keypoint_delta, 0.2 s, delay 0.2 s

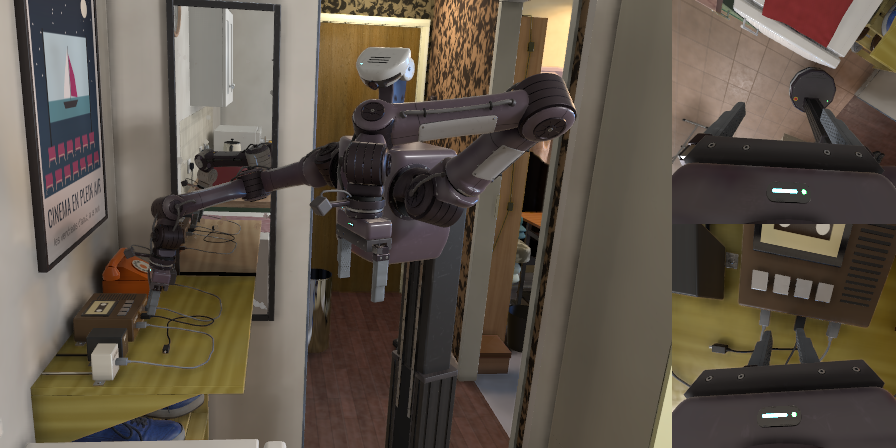R -478 661 1484, -23 97 -7, -35 -2 94, 34. L 59 356 946, 0 100 0, -45 0 89, 110. Base. Camera 732, 1 26 97, 100 -5 0

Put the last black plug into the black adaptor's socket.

R526504466530501496484497463 L500500500 B500500500
